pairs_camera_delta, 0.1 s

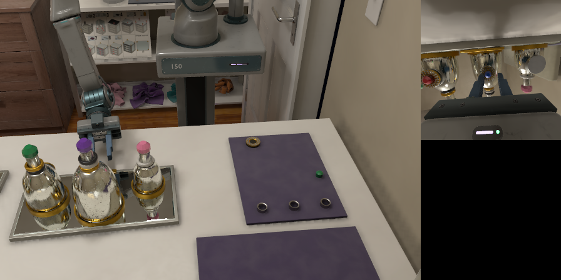R -282 41 1034, 22 72 -65, 97 -14 18, 31. Base. Camera 769, 0 -77 -63

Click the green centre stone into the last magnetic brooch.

position x=+7 y=-14 z=+14 rotation rx=+3.5 ry=-7.9 rz=-4.6 | base forward=+0 left=+0 turn_left=+0.0
